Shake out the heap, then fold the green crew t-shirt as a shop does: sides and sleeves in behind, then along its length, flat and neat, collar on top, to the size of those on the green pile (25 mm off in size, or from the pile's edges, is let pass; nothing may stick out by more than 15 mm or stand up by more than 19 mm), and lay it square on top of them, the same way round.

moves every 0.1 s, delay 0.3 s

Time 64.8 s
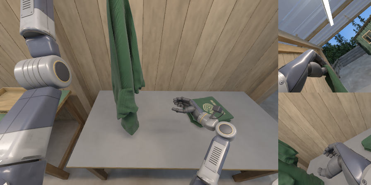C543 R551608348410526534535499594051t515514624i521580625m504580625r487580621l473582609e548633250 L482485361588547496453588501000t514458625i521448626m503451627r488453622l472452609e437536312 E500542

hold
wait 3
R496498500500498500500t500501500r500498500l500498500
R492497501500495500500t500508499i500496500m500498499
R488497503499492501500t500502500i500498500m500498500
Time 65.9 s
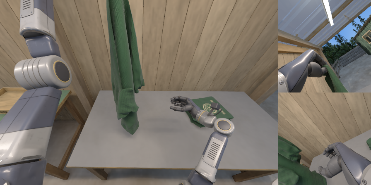C543 R546607349406525525526500597044t515518624i521577625m504578625r487578621l473580609e547633254 L482485361588547496453588501000t514458625i521448626m503451627r488453622l472452609e436536312 E500542

R469497503500485501500
R468498502500485501500
R467498502500484501500
R466499502500484501500e492491520
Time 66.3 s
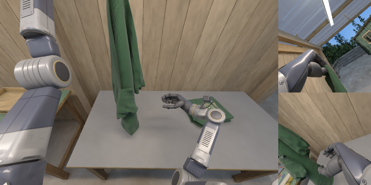C543 R534605350403523503503501600045t515517625i521577626m504577626r487578621l473580609e546630264 L482485361588547496453588501000t514458625i521448626m503451627r488453622l472452609e436536312 E500542

R465500502500485501500
R463501499500489501500
R463502496500493501500
R464505491
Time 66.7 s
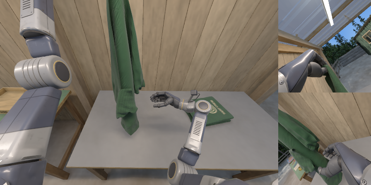C543 R520605351405522480479501598045t515517625i521577625m504577626r487578621l473580609e543627271 L482485361588547496453588501000t514458625i521448626m503451627r488453622l472452609e437536312 E500542

R468506488
R476506488
R483504491
R492502496
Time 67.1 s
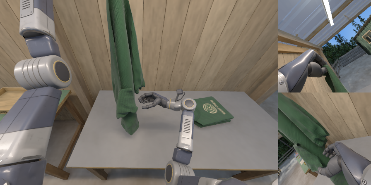C543 R503607348407521471470501595045t515517625i521577625m504577626r487578621l473580609e540627270 L482485361588547496453588501000t514458625i521448626m503451627r488453622l472452609e437536312 E500542

R498501499
hold
hold
R501499498
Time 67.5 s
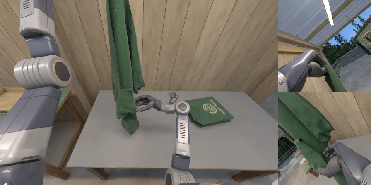C543 R497608346407521471471501596045t515517625i521577625m504577626r487578621l473580609e540629265 L482485361588547496453588501000t514458625i521448626m503451627r488453622l472452609e437536312 E500542

hold
hold
hold
hold
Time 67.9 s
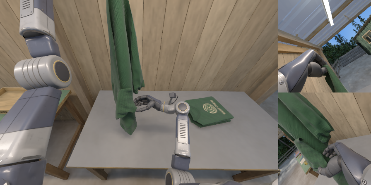C543 R497608346407521471471501596045t515517625i521577625m504577626r487578621l473580609e540629265 L482485361588547496453588501000t514458625i521448626m503451627r488453622l472452609e437536312 E500542

hold
hold
hold
hold
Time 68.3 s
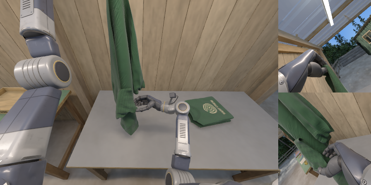C543 R497608346407521471471501596045t515517625i521577625m504577626r487578621l473580609e540629265 L482485361588547496453588501000t514458625i521448626m503451627r488453622l472452609e437536312 E500542

hold
R496499496t500506500i500495500m500494500r500495500l500495500
R491499493
R489499492i500495500m500494500r500495500l500495500
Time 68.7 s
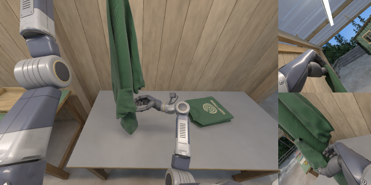C543 R497608346407521471471501596045t515517625i521577625m504577626r487578621l473580609e540629265 L482485361588547496453588501000t514458625i521448626m503451627r488453622l472452609e437536312 E500542

R490499493t500505500i500495500m500494500r500495500l500495500
Rt500504500i500495500m500494500r500495500l500495500
R499499498t500505500i500495500m500494500r500495500l500495500
Rt500505499i500495500m500494499r500495500l500495500
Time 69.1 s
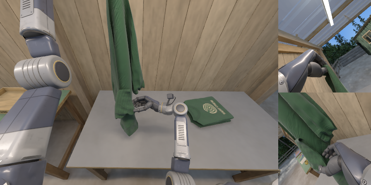C543 R493608344407521471471501596034t515523625i521572625m504571626r487573621l473574609e540630263 L482485361588547496453588501000t514458625i521448626m503451627r488453622l472452609e437536312 E500542

Rt500505499i500495500m500494499r500495500l500495500
Rt500504500i500495500m500494500r500495500l500495500
Ri500495500m500495500r500495500l500495500
Rt499503500i500495500m500495500r500495500l500495500
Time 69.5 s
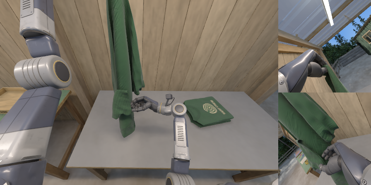C543 R492608343407521471471501596020t516529624i521565625m504563625r487566621l473568609e540630262 L482485361588547496453588501000t514458625i521448626m503451627r488453622l472452609e437536312 E500542

Rt499504500i500495500m500495500r500495500l500495500
Rt500505500i500495500m500495500r500495500l500495500
Rt500504500i500495500m500495500r500495500l500495500
Rt500505500i500494500m500495500r500495500l500495500
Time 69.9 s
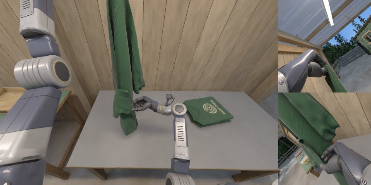C543 R492608343407521471471501596010t515532624i521559625m504556625r487560622l473561609e540630262 L482485361588547496453588501000t514458625i521448626m503451627r488453622l472452609e437536312 E500542

Rt500505500i500494500m500495500r500495500l500495500
Rt500505500i500494499m500496500r500495500l500495500
Rt500505500i500495498r500495500l500495500
Rt500507500r500496500
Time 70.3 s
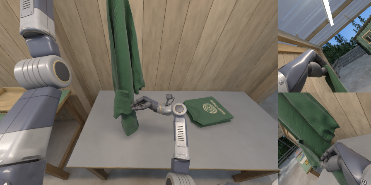C543 R492608343407521471471501596000t515538624i521553626m504550626r487554622l473555609e540630262 L482485361588547496453588501000t514458625i521448626m503451627r488453622l472452609e437536312 E500542

hold
Rt501510496i499495498m500497498
Rt503526489i498486494m501493495
Rt505538480i497479490m501489493
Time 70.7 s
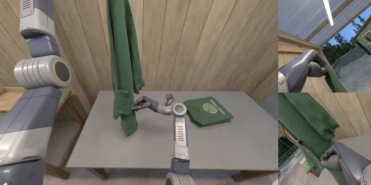C543 R492608343407521471471501596000t515540626i521550625m504548626r487548622l472550609e540630262 L482485361588547496453588501000t514458625i521448626m503451627r488453622l472452609e437536312 E500542

Rt505539479i497477489m501489494
hold
hold
hold
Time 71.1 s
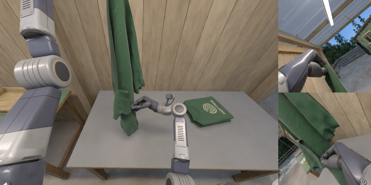C543 R492608343407521471471501596000t515546624i522551626m505547625r487547622l473549609e540630262 L482485361588547496453588501000t514458625i521448626m503451627r488453622l472452609e437536312 E500542

hold
hold
hold
Ri496478489
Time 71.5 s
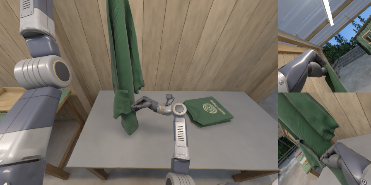C543 R492608343407521471471501596000t513550623i523550626m503547625r487547622l473549609e540630262 L482485361588547496453588501000t514458625i521448626m503451627r488453622l472452609e437536312 E500542

R503500498501501500500t506527484i496482491m502492495r500503501l499502501
R508499497501503500500t503502497i499501499m501511501r499512502l495514503
R513498495500505500500t502473503i500527502m501535503r498534502l497529502
R517498494500506500500t501453503i500540501m501540501r498538500l502538498
R518498494501506500500t501459502i499529500m501526499r501523498l503525497
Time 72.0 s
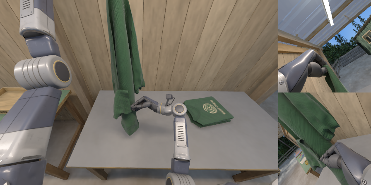C543 R493608343406521472471500596000t513550623i522550625m502547625r487548622l472550610e540630261 L482485361588547496453588501000t514458625i521448626m503451627r488453622l472452609e437536312 E500542

R516498495501506500500t500476498i498516497m501513497r502510498l501513497
R511499496500505500500r502506498l501505498
Rr501505499
R501499499t500499500
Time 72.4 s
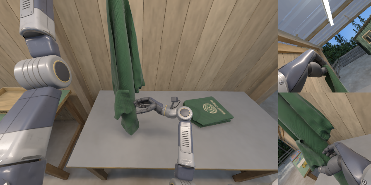C543 R499608342404521480479500598059t515511626i522585627m503585627r486585623l471588610e542632257 L482485361588547496453588501000t514458625i521448626m503451627r488453622l472452609e437536312 E500542

Rm500501500
hold
hold
hold
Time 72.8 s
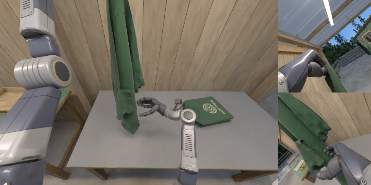C543 R502607342404521484484500599072t515503624i521590625m504590625r488591621l473590609e543632255 L482485361588547496453588501000t514458625i521448626m503451627r488453622l472452609e437536312 E500542

hold
hold
hold
hold
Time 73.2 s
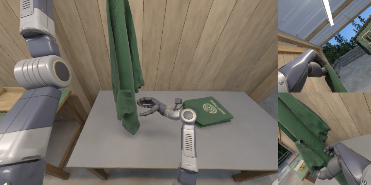C543 R502607342404521484484500599072t515503624i521590625m504590625r488591621l473590609e543632255 L482485361588547496453588501000t514458625i521448626m503451627r488453622l472452609e437536312 E500542

hold
hold
hold
hold
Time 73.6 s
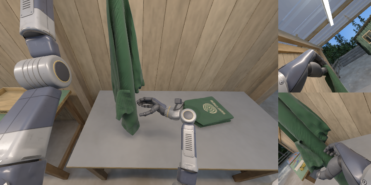C543 R502607342404521484484500599072t515503624i521590625m504590625r488591621l473590609e543632255 L482485361588547496453588501000t514458625i521448626m503451627r488453622l472452609e437536312 E500542

hold
hold
hold
hold
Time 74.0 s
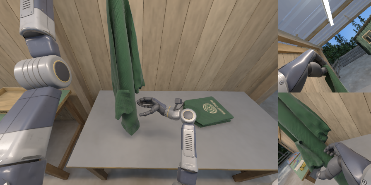C543 R502607342404521484484500599072t515503624i521590625m504590625r488591621l473590609e543632255 L482485361588547496453588501000t514458625i521448626m503451627r488453622l472452609e437536312 E500542

hold
R496500497
R491500496
R486500495
R483501494
R481501494
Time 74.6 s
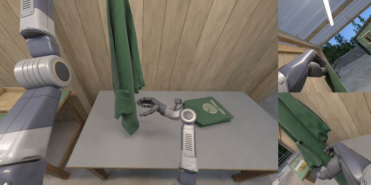C543 R501607341404521484484500599072t515503624i521590625m504590625r488591621l473590609e543632254 L482485361588547496453588501000t514458625i521448626m503451627r488453622l472452609e437536312 E500542

R480501494
R481500495
R482500495
R485501496
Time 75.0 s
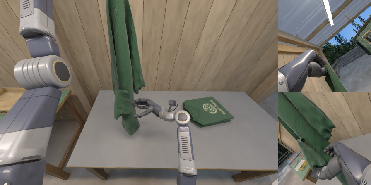C543 R494608340404521484484500599072t515503624i521590625m504590625r488591621l473590609e544633251 L482485361588547496453588501000t514458625i521448626m503451627r488453622l472452609e437536312 E500542

R489500498
R495500498
hold
hold
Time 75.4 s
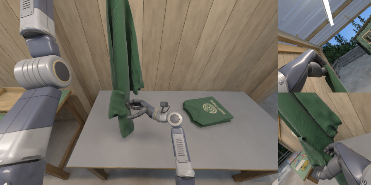C543 R486608338404521484484500599072t515503624i521590625m504590625r488591621l473590609e545633250 L482485361588547496453588501000t514458625i521448626m503451627r488453622l472452609e437536312 E500542

hold
hold
hold
R500499499
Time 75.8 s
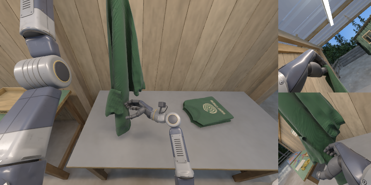C543 R485609338404521484484500599072t515503624i521590625m504590625r488591621l473590609e545633249 L482485361588547496453588501000t514458625i521448626m503451627r488453622l472452609e437536312 E500542

hold
hold
hold
hold
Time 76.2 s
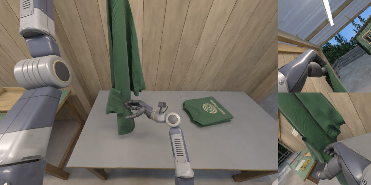C543 R485608338404521484484500599072t515503624i521590625m504590625r488591621l473590609e544633250 L482485361588547496453588501000t514458625i521448626m503451627r488453622l472452609e437536312 E500542

hold
hold
hold
hold
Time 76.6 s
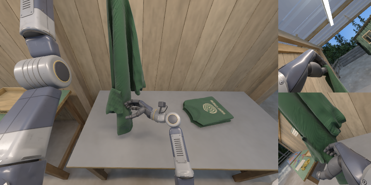C543 R485608338404521484484500599072t515503624i521590625m504590625r488591621l473590609e544633250 L482485361588547496453588501000t514458625i521448626m503451627r488453622l472452609e437536312 E500542

R501506498500499502500t500506500i500493500m500495500r500495500l500496500
R501513497499498505500l500496500
R502519496498497507500t500505500i500494500m500495500r500495500l499498500
R502523496498497508500t500505500i500497500m500495500r500495500l499502499
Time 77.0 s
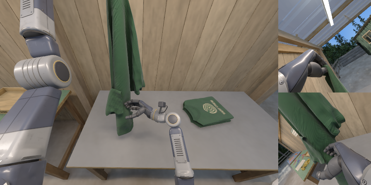C543 R485608338404521484484500599072t515503624i521590625m504590625r488591621l473590609e544633250 L482485361588547496453588501000t514458625i521448626m503451627r488453622l472452609e437536312 E500542

R502526496498497509500i500497500m500499500r500493500l499498498
R501525495499496509500t501516499i500491500m500496500r500493500l499497498
R501521496499497507500t500504500i500498500m500499500r500496500l499501498
R501515497499498505500t500497500i500502500m500498500r500502500
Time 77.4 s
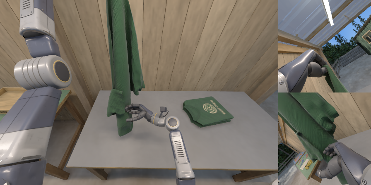C543 R485616337403512480480500598059t515510624i521582625m504584625r488584621l473583611e547633246 L482485361588547496453588501000t514458625i521448626m503451627r488453622l472452609e437536312 E500542

R501508497
hold
R500499499500500500500
R500499499
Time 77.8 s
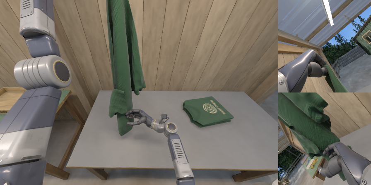C543 R485625335403500475475500597049t515517624i521579625m504582625r488579621l472583609e548634245 L482485361588547496453588501000t514458625i521448626m503451627r488453622l472452609e437536312 E500542

hold
hold
hold
hold
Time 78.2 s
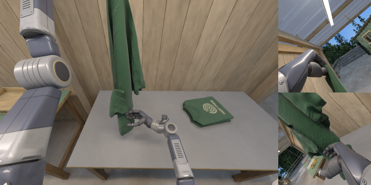C543 R485626335403500475475500597054t515512624i521581625m504581625r488581621l472583609e548634245 L482485361588547496453588501000t514458625i521448626m503451627r488453622l472452609e437536312 E500542

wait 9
R500499496t500498500i500502500m500502500r500503500l500503500
R499500492
R497500489r500502500
R495500489
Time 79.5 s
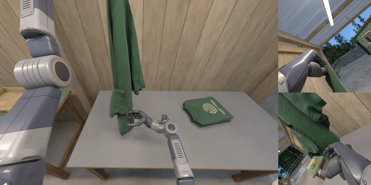C543 R485626335403500475475500597054t515512624i521581625m504581625r488581621l472583609e548634245 L482485361588547496453588501000t514458625i521448626m503451627r488453622l472452609e437536312 E500542

R493499491
R491500494
R489500498
R487499499
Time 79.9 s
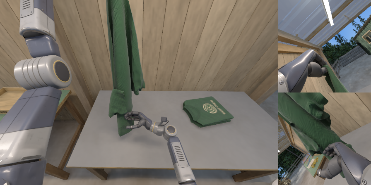C543 R484626332403500475475500597057t515511624i521583625m504583625r488584621l472586609e550634242 L482485361588547496453588501000t514458625i521448626m503451627r488453622l472452609e437536312 E500542

R489499501
R492500503
R495500506
R496499509
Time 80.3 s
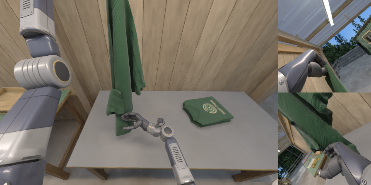C543 R479626331403500475475500597057t515511624i521583625m504583625r488584621l472586609e550634242 L482485361588547496453588501000t514458625i521448626m503451627r488453622l472452609e437536312 E500542

R498499509
R500499507
hold
R501499500
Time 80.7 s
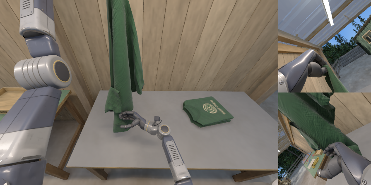C543 R476626334403500475475500597057t515511624i521583625m504583625r488584621l472586609e548634245 L482485361588547496453588501000t514458625i521448626m503451627r488453622l472452609e437536312 E500542

hold
hold
hold
hold
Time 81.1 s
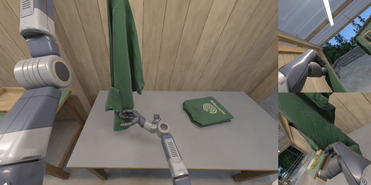C543 R476626336403500475475500597057t515511624i521583625m504583625r488584621l472586609e546633246 L482485361588547496453588501000t514458625i521448626m503451627r488453622l472452609e437536312 E500542

hold
hold
hold
hold
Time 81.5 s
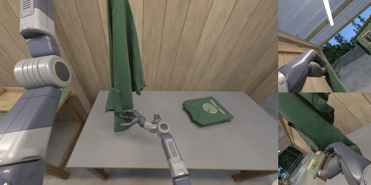C543 R476626336403500475475500597057t515511624i521583625m504583625r488584621l472586609e546633247 L482485361588547496453588501000t514458625i521448626m503451627r488453622l472452609e437536312 E500542

hold
hold
hold
hold
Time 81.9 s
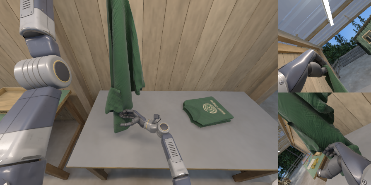C543 R476626336403500475475500597057t515511624i521583625m504583625r488584621l472586609e546633247 L482485361588547496453588501000t514458625i521448626m503451627r488453622l472452609e437536312 E500542

hold
hold
hold
R507501493t500501500m500499500r500499500l500498500 L501499498
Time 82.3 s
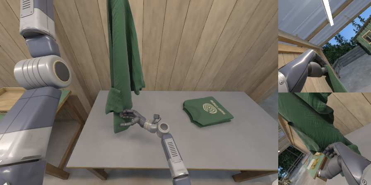C543 R476626336403500475475500597057t515511624i521583625m504583625r488584621l472586609e546633247 L482485361588547496453588501000t514458625i521448626m503451627r488453622l472452609e437536312 E500542

R515502486 L501498499501499499500
R524503479l500499500 L501497499501498499500
R529504476499500501500 L501496499500497499500
R527504482496500503500 L500495500500496499500
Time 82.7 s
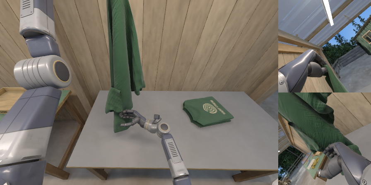C543 R477626335403500475475500597057t515511624i521583625m504583625r488584621l472586609e547634246 L482485361588547496453588501000t514458625i521448626m503451627r488453622l472452609e437536312 E500542

R522502491492500505500 L500494501501495499500
R518502497488500507500 L499494502501495498500
R516502498486500509500 L499495503500495498500
R514501499485501509500 L499495503500495499500
